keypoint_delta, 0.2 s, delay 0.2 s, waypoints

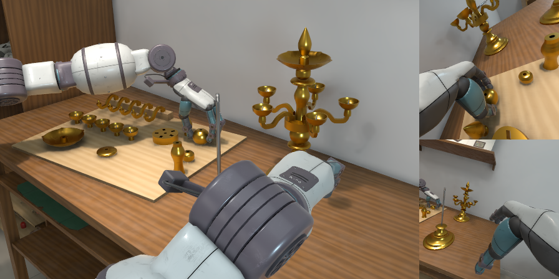R 95 386 566, 3 86 52, 65 -41 64, 119, tips 21 -14 152, 30 130 154, 6 130 155. L -43 623 1373, 3 100 -1, -95 3 32, 43, tips 21 -26 153, 34 -90 155, 9 -90 154. Base. Camera 664, -1 42 91, 100 3 0

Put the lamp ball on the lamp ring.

R500500500t500500500i500500500 L500497500514499496486500505t502475494i499514497m500511497 B500500500
